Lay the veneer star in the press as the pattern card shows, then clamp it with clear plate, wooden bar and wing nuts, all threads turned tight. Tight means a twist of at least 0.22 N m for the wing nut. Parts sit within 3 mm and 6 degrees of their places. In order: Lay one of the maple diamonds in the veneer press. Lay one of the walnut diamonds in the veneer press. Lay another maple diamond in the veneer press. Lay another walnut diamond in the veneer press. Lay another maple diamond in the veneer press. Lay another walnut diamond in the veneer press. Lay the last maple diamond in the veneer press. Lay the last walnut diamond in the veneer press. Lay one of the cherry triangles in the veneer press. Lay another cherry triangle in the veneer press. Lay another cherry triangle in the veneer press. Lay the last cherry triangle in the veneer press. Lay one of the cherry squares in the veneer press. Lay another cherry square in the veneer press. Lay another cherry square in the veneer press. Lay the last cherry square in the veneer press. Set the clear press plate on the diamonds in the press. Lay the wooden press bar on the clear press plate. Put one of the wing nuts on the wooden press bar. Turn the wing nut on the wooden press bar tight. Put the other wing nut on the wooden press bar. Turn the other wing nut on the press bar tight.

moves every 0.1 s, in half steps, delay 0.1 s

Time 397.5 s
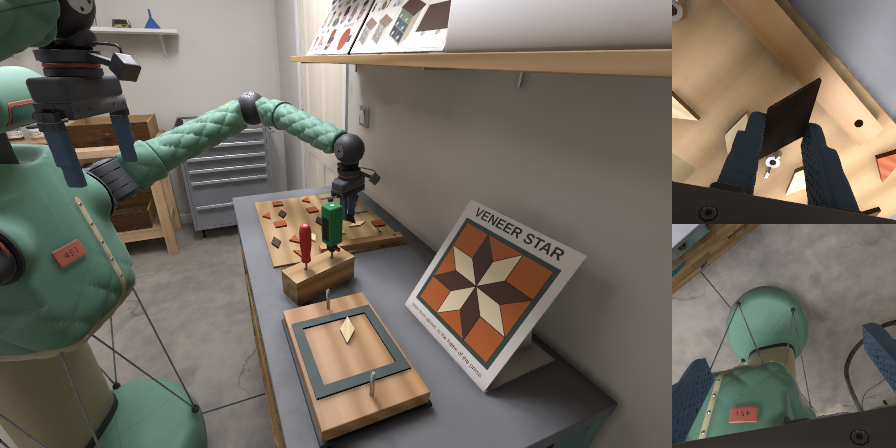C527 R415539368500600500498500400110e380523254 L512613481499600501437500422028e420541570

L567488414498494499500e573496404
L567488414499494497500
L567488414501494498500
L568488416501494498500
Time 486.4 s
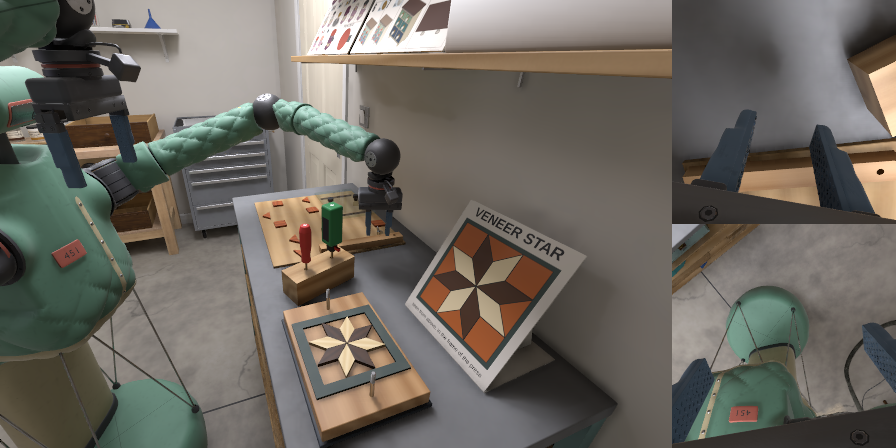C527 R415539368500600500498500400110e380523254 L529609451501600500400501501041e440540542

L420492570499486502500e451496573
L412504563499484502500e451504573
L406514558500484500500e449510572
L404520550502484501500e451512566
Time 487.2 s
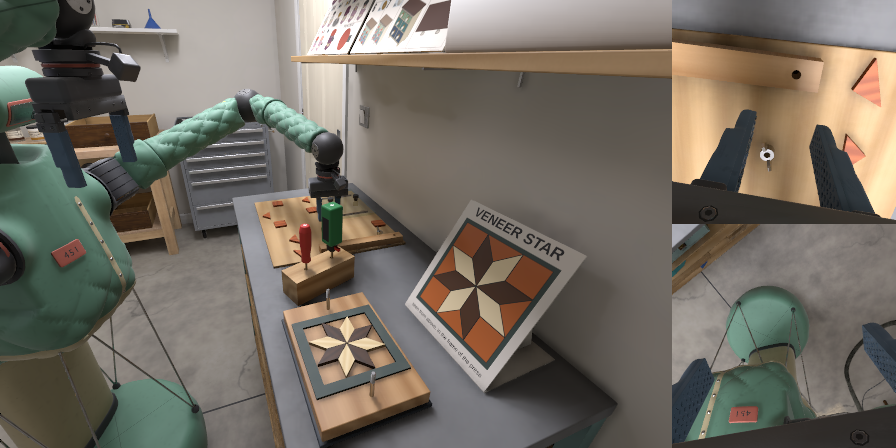C527 R415539368500600500498500400110e380523254 L493612475500600500402500479041e415540575

L402536534502486501500e454526549
L410544533501484503500e458528544
L421548527499486502500e465532537
L446542518500490500500e480526523
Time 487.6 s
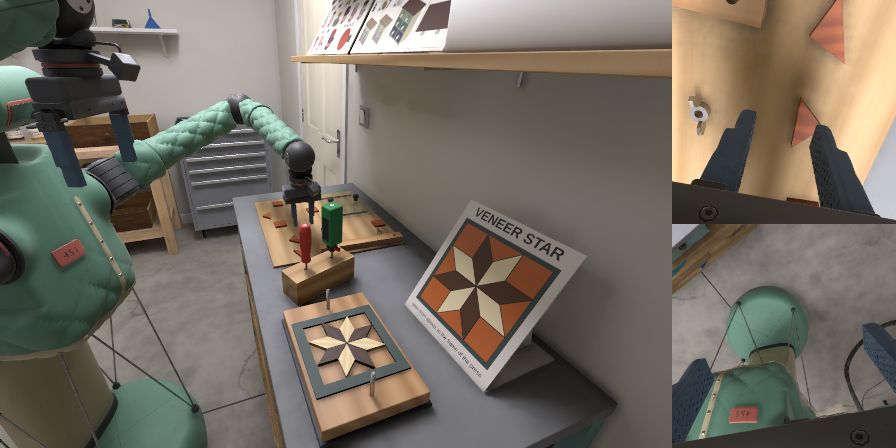C527 R414539368500600500498500400110e380523254 L473620483500600500405500468041e404545586

L471534508500494500500e497516508
L489520502
L496506500
hold
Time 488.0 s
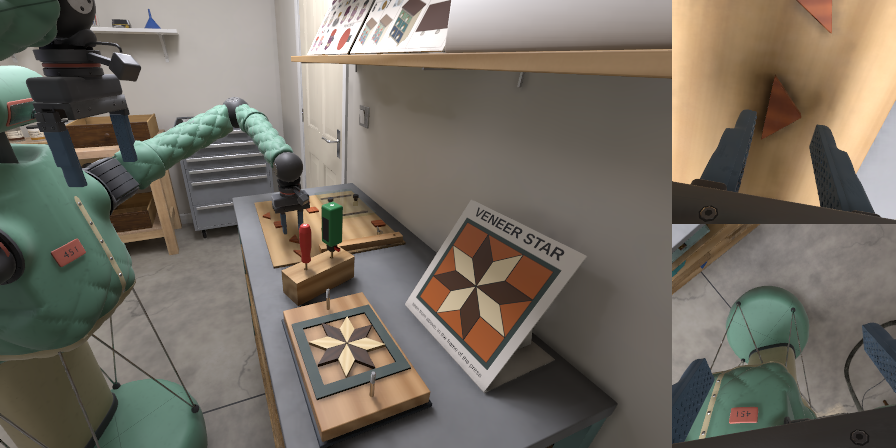C527 R415539368500600500498500400110e380523254 L466628486500600500407500463041e400548591

hold
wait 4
L499496497
hold
hold
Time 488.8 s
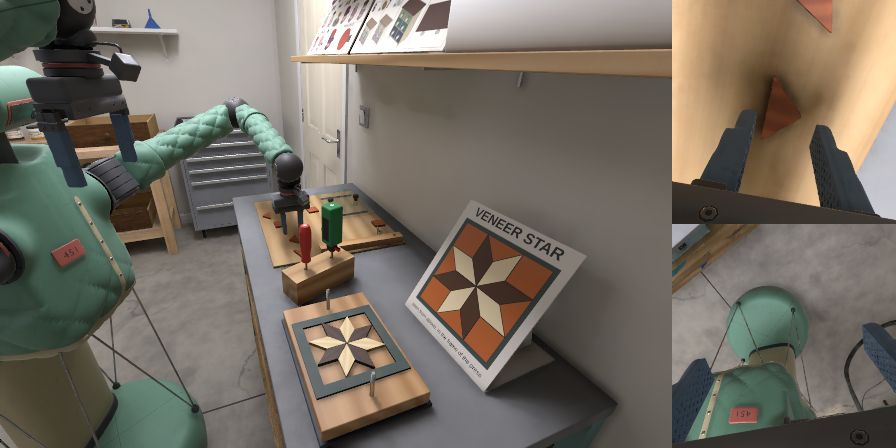C527 R415539368500600500498500400110e380523254 L466628485500600500407500463041e400548590

L497498501
L497502501
L497508501
L498516499
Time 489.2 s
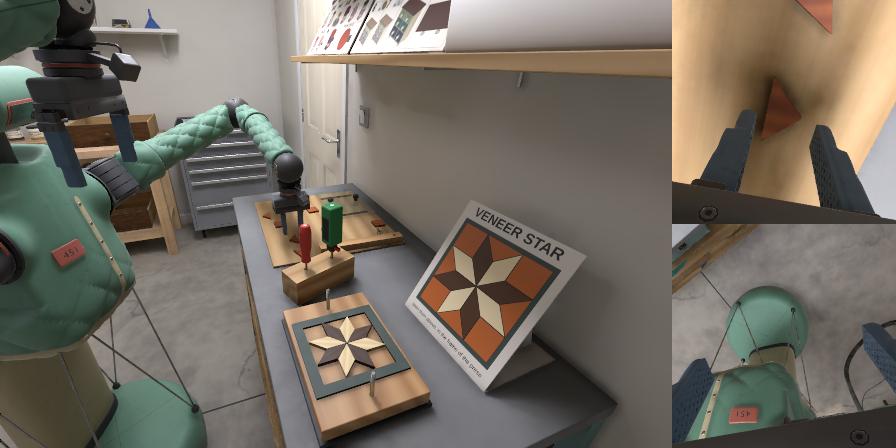C527 R415539368500600500498500400110e380523254 L466629485500600500407500463041e400549590

L498524499
L498524499
L497518501
L497510501
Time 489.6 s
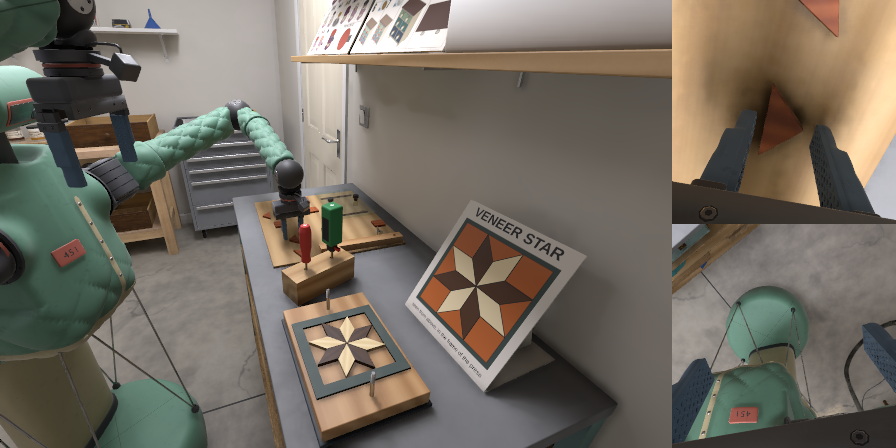C527 R415539368500600500498500400110e380523254 L466634485500600500407500463041e401551590

hold
L498498499
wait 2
L498498499500500500460
hold
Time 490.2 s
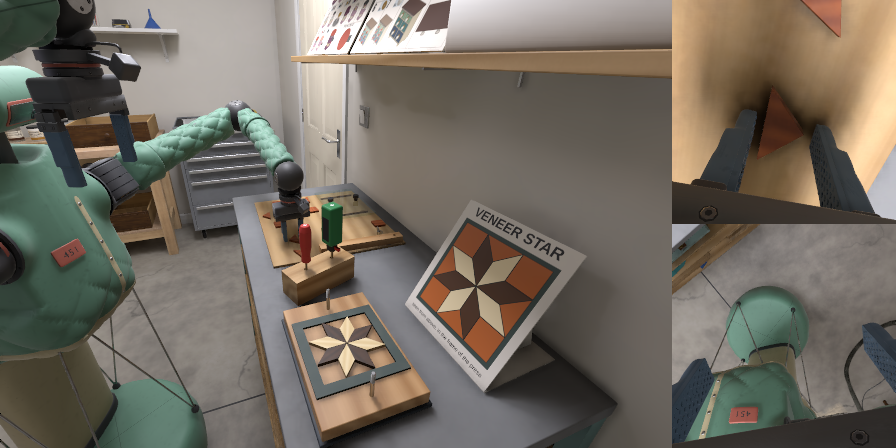C527 R415539368500600500498500400110e380523254 L466635485500600500407500463041e401551590

hold
hold
L498488499
L498474499
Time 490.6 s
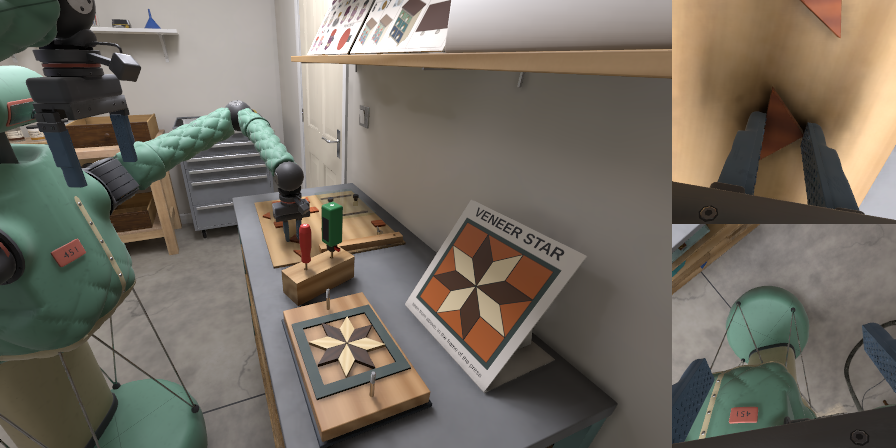C527 R415539368500600500498500400110e380523254 L466635485500600500407500463028e401551590

L512456496e509478487
L538440489
L566440478
L585456471e559474445
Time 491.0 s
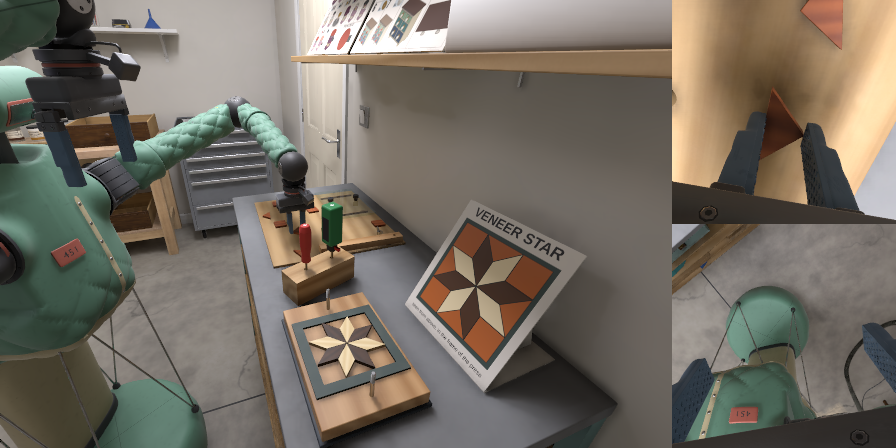C527 R414539368500600500497500400110e380523254 L473624483500600500407500463028e404546586

L594472468e567476436
L600480467e571486434
L599484464e572496432
L599486461e571496427
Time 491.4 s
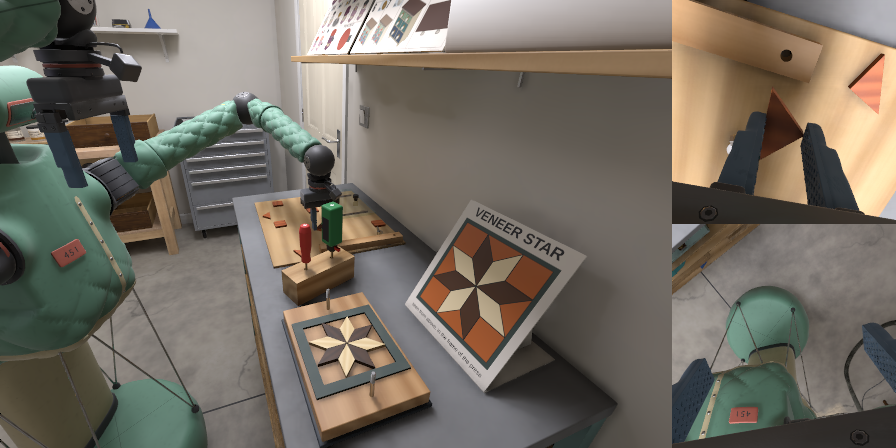C527 R415539368500600500498500400110e380523254 L494620476499600500407499463028e417542574

L595486456e571498422
L592486452e571500419
L589488446e572506413
L586488436e571508408
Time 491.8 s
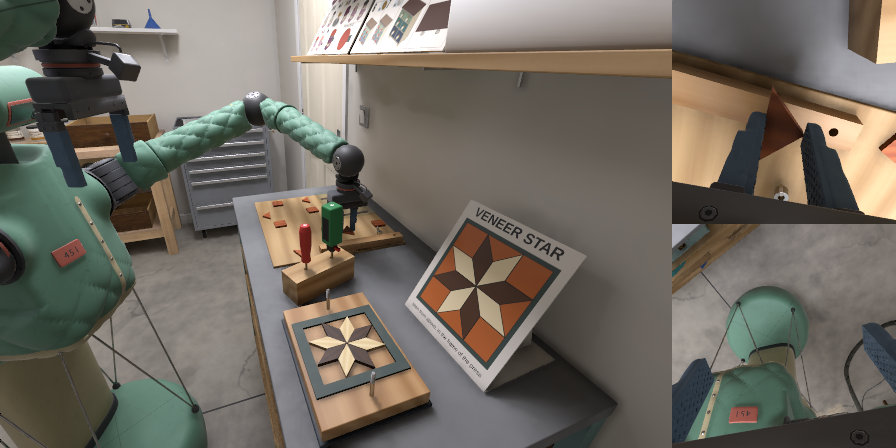C527 R415539368500600500498500400110e380523254 L512618468499600500407499463028e427541563

L577490428501502498500e566510405
L571490419e565510399
L555492414e558512402
L540494404e555512400
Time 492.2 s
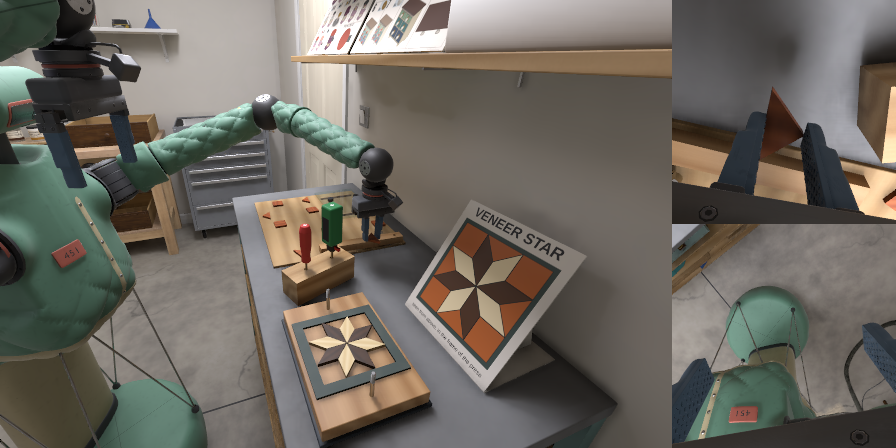C527 R415539368500600500498500400110e380523254 L528616452499600500407499464028e439541544

L527496399499502497500e548512400
L515498398e543514404
L505498396e539516406
L498498396e533512407
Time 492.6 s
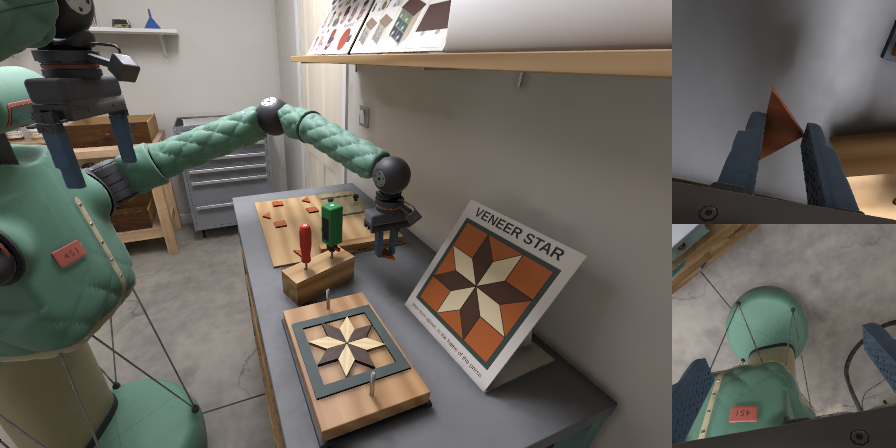C527 R415539367500600500498500400110e380523254 L534616430500600501406500465028e448542525

L490498394e529512407
L484498392498502499500e526512407
L477498395e524514411
L473498397e520514413
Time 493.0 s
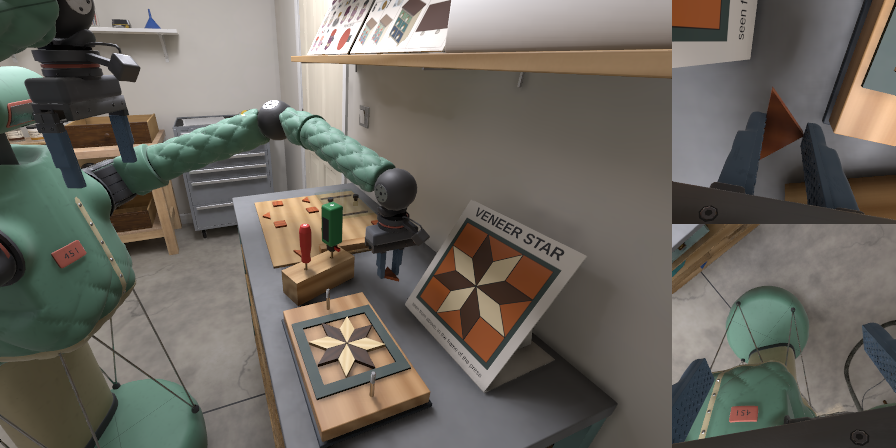C527 R415539367500600500498500400110e380523254 L532617408500600500406500466028e453542508

L468500398e517516414
L464500401e513514416
L462506404e512514415
L463514410e511518417
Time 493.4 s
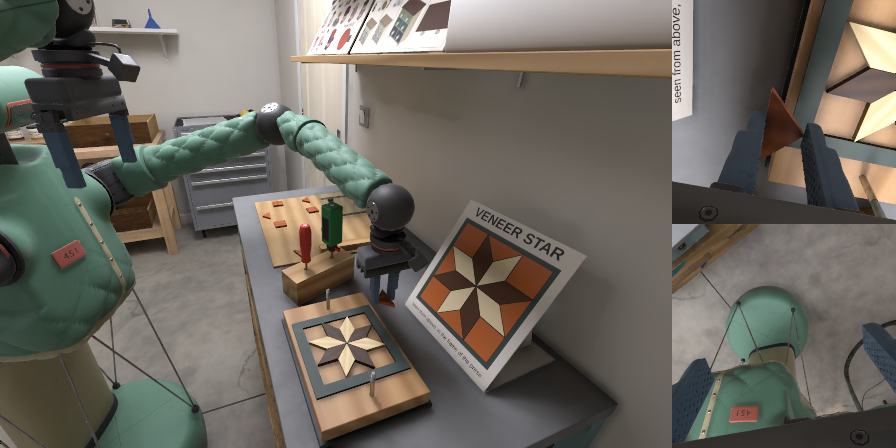C527 R415539367500600500498500400110e380522254 L524618383500600500406500466028e456541489

L470524431e511528435
L480528461e511532457
L490524486e509528475
hold
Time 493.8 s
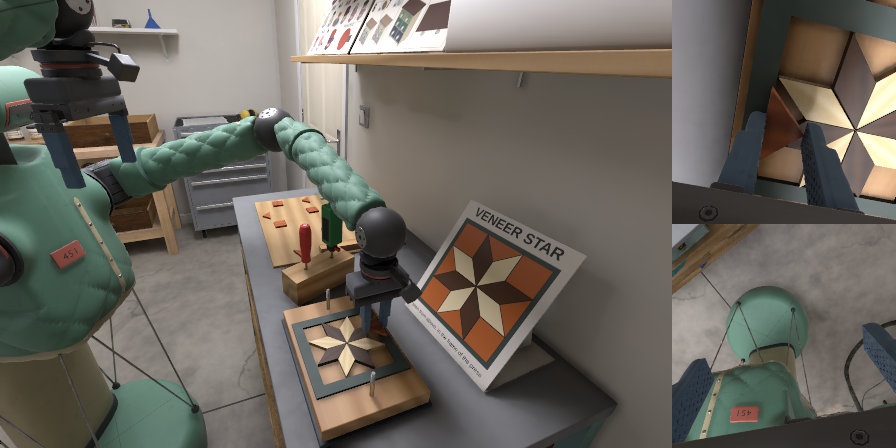C527 R415539367500600500498500400110e381522254 L520623373500600500406500466028e457544481

L499500502
hold
hold
L497504501
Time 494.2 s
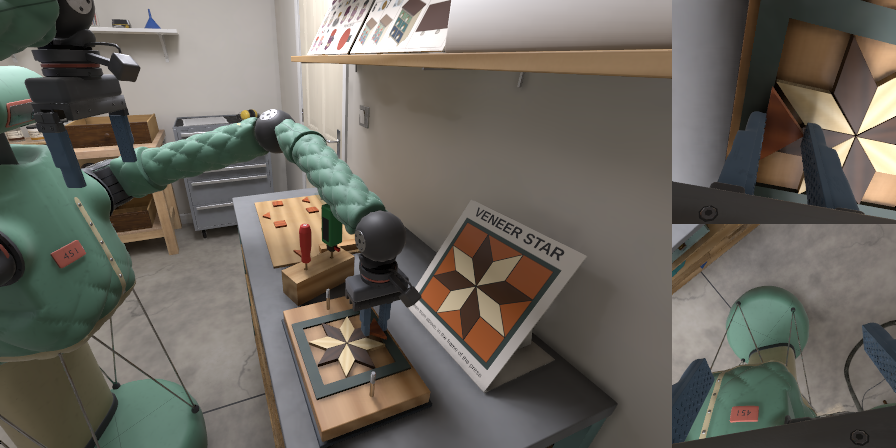C527 R414539368500600500498500400110e381522254 L520624373500600500406500466028e457545481

L499510502
L499512502
L499508502
L496504502
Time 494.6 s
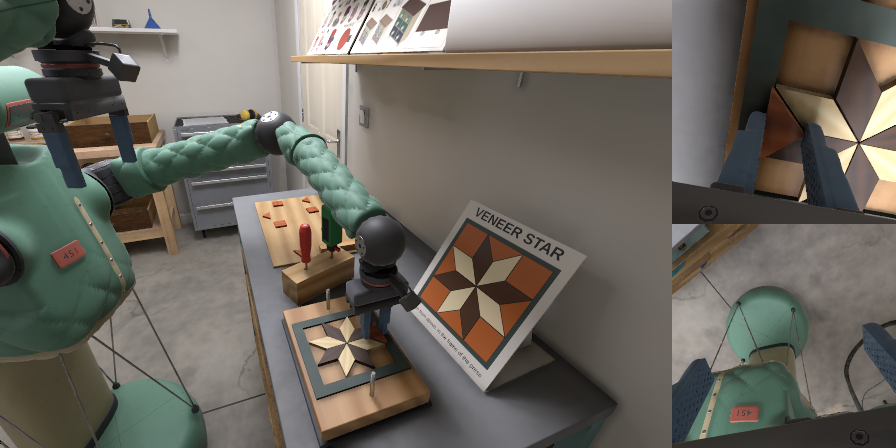C527 R415539367500600500497500400110e381522254 L520626373500600500406500466028e457546481

L494498501
L494496501
L494496501
L496500502
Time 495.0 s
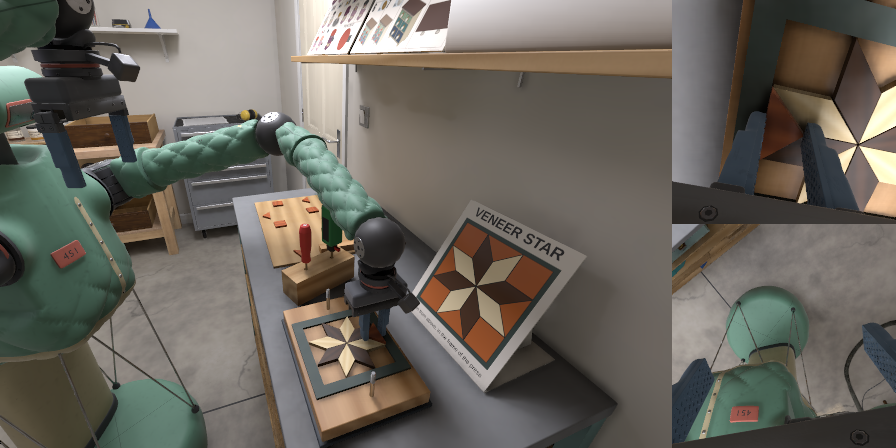C527 R414539367500600500498500400110e381522254 L520627372500600500406500466028e457546481

L496500502
hold
hold
hold
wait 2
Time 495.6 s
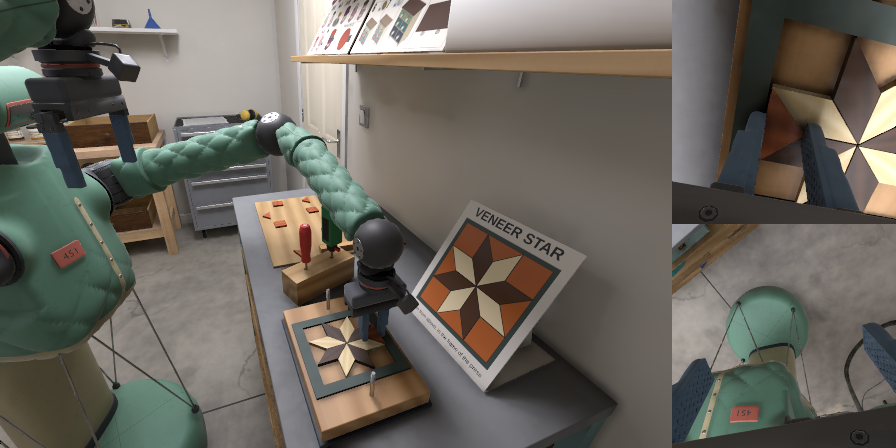C527 R415539367500600500498500400110e381522254 L520627373500600500406500466028e458546481

L498496503
hold
hold
hold
L498498503500500500513
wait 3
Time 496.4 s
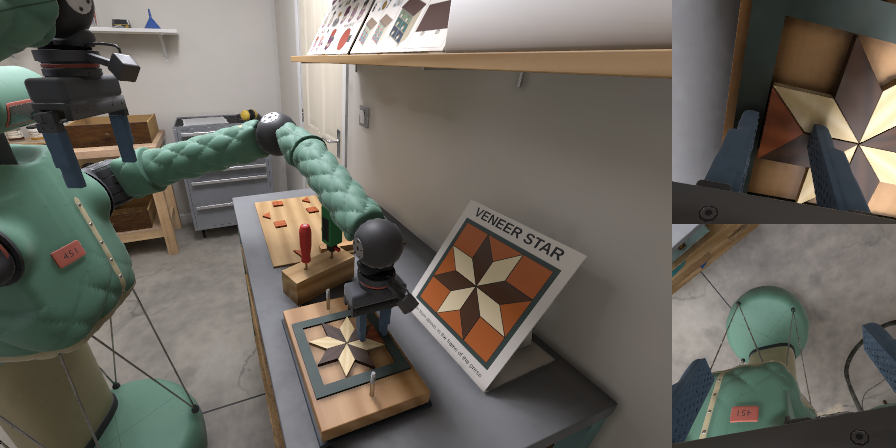C527 R415539367500600500498500400110e381522254 L520627373500600500406500466041e458546481

L497488501
L496472502e500498486
L483452504e494482494
L460434507e490470508
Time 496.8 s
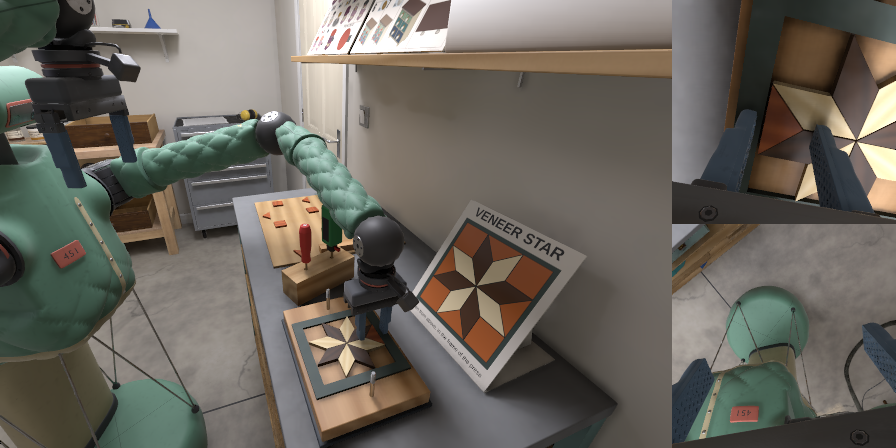C527 R415539367500600500498500400110e381522254 L519625373500600500406500466041e457545481

L433434512e488464523
L411452517500498500500e487466532
L396468521499496502500e485466538
L391480525499494502500e484470540
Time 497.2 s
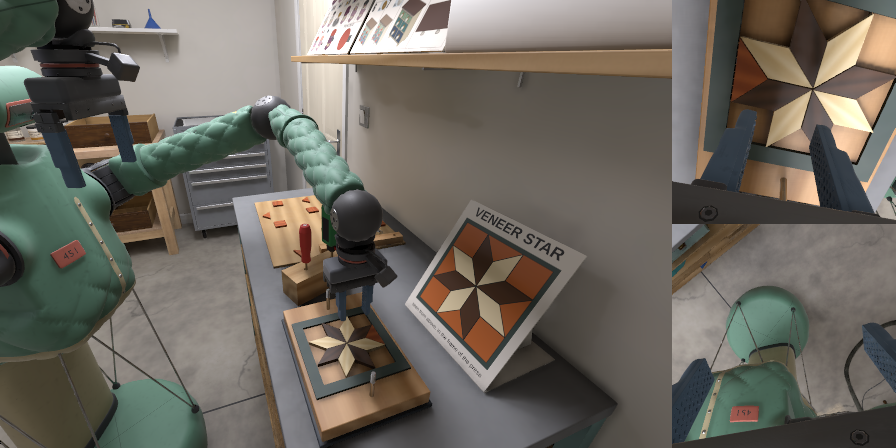C527 R414539368500600500498500400110e381522254 L504613375501600500406501465041e452533491

L395484530502492501500e486476541
L395486537502490501500e485476542
L395490545499490502500e481476547
L399492554499490502500e479476555
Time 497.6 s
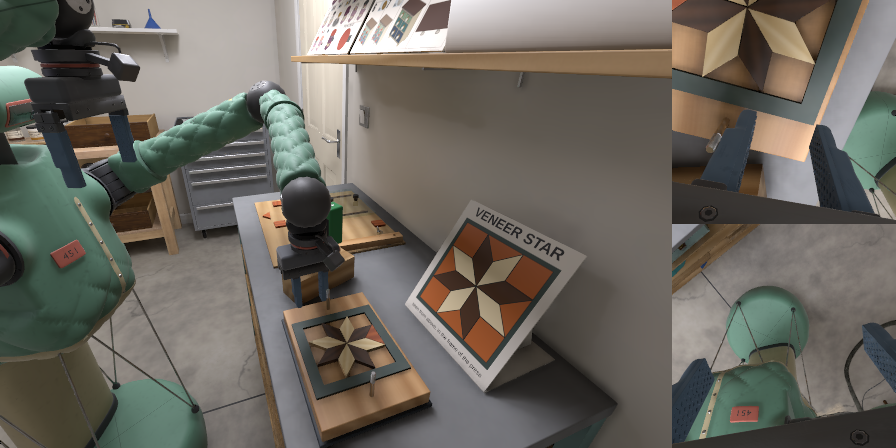C527 R415539367500600500498500400110e381522254 L486611380501600500408501460041e449527499

L406494561501492503500e479482558
L415496569501492503500e479486563
L420504580500490500500e475492572
L429506588500490500500e472496577
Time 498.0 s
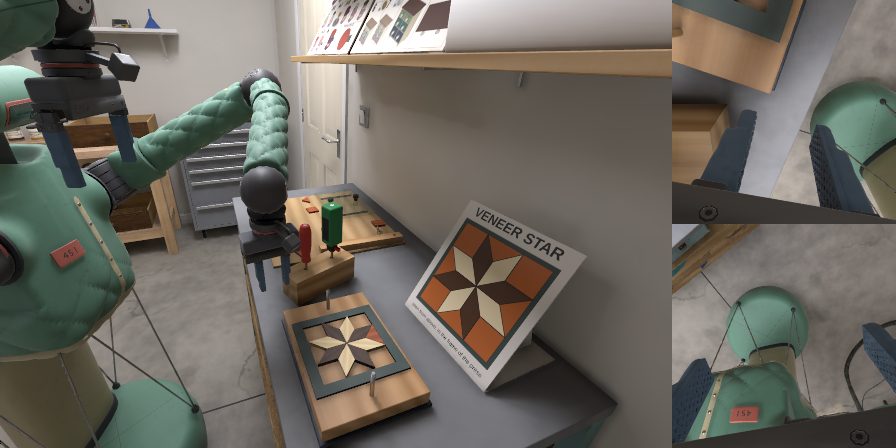C527 R414539368500600500498500400110e381522254 L464610395500600500411500454041e441519517

L441510593501492503500e471504582
L451510602501492503500e469508589
L465514603502490501500e468516591
L480514609500490500500e463520595
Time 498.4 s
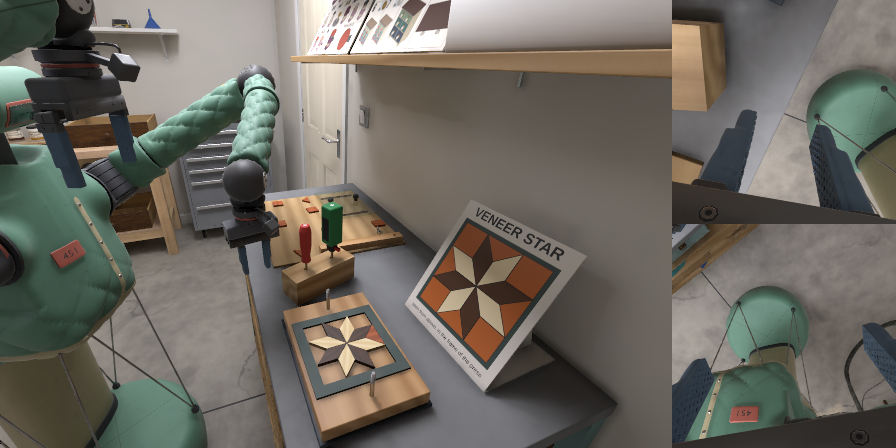C527 R414539368500600500498500400110e381523254 L453612411500600500414500449041e435519531

L497516608500490500500e462528592
L513514606502492501500e463530588
L530516605502492501500e463538583
L543516599500490500500e466540576
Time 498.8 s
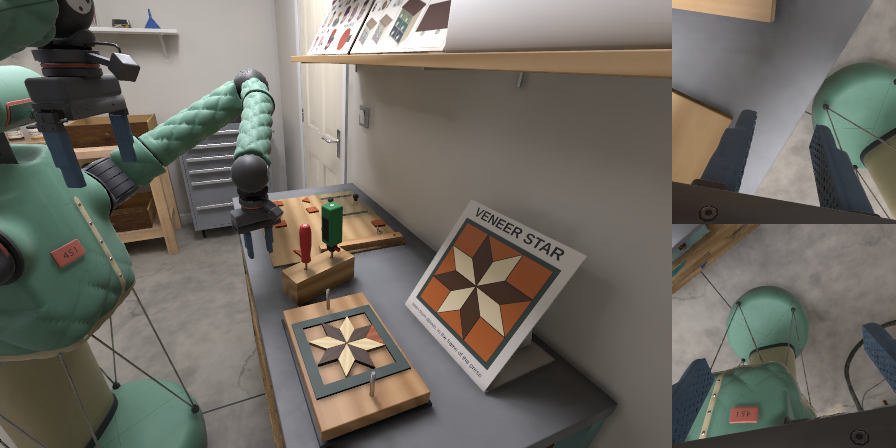C527 R414539368500600500498500400110e380523254 L452615434500600500418500443041e426523551

L557514593500490500500e471540564
L564514586502492501500e480538549
L568520579502494501500e488536537
L566530571e495538530
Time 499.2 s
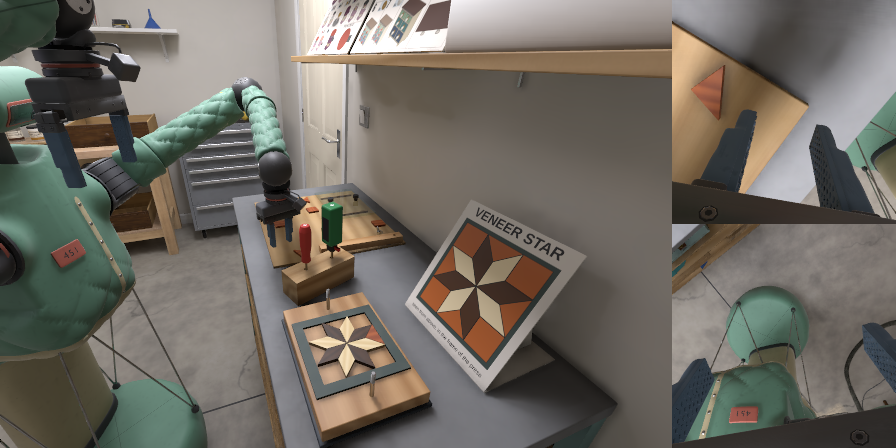C527 R414539368500600500497500400110e380523254 L464619453500600500422500438041e418530566

L551534554501498498500e501532517
L528536530e508524505
L510526511e512514496
L501510503
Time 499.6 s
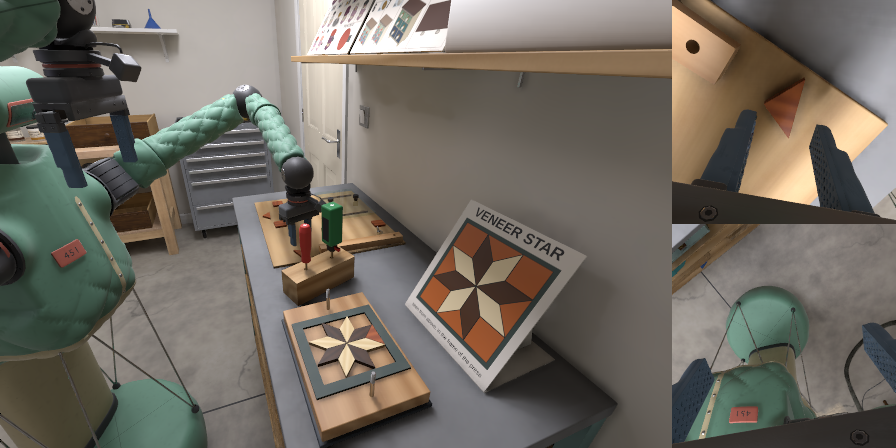C527 R415539368500600500498500400110e380523254 L475627465499600500423499436041e417536571

hold
hold
hold
hold
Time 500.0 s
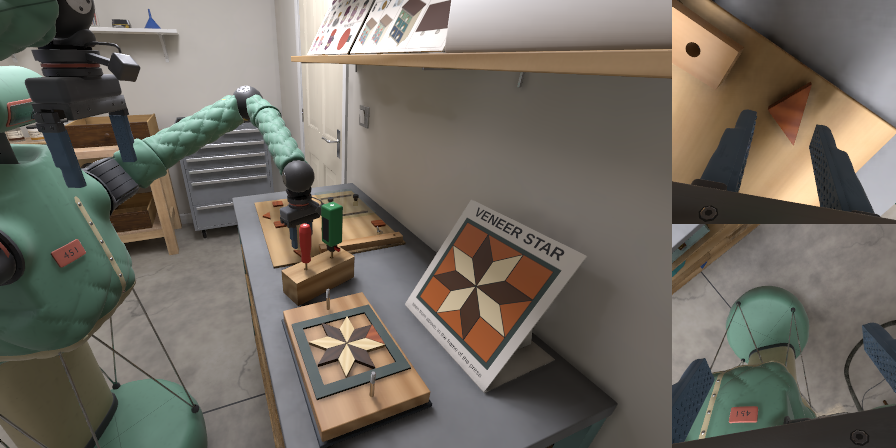C527 R415539368500600500498500400110e380523254 L475628465500600500423500436041e417537571

L498498499
hold
L498498499
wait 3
L497504501
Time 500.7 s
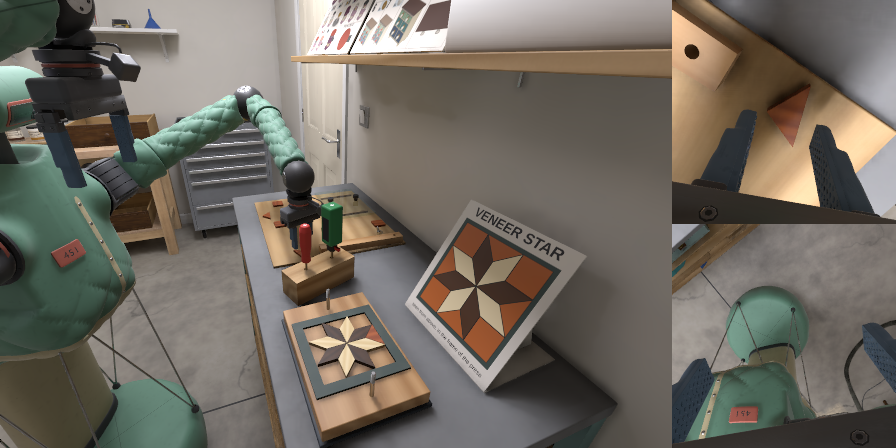C527 R415539368500600500498500400110e380523254 L475628465500600500423500436041e417537571

L497512501
L497520501
L499526502
L499522502
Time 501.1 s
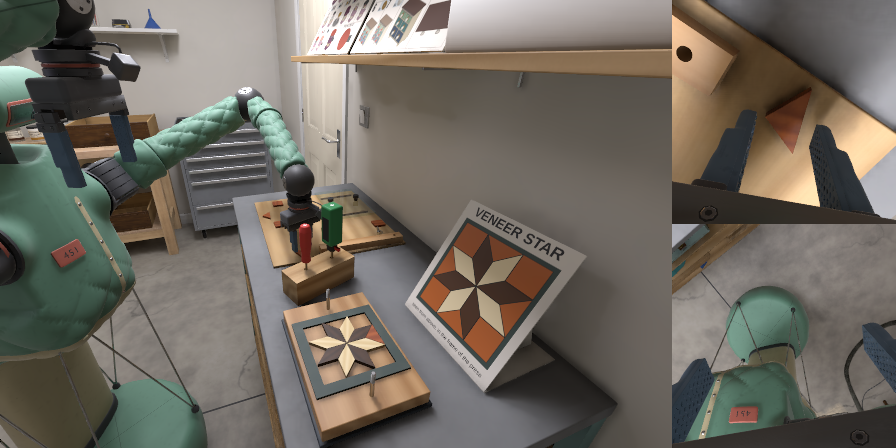C527 R415539368500600500498500400110e380523254 L475632465500600500423500436041e418538571

L500516500
L498506499
hold
hold
